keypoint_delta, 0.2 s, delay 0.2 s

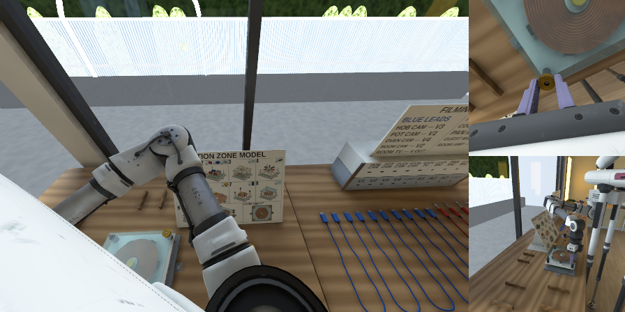R -401 530 41, 0 100 -1, 97 0 -25, 27. Base. Camera 632, 0 68 73, 100 0 0

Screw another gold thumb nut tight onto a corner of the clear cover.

R500500500486500505515500498 B500500500
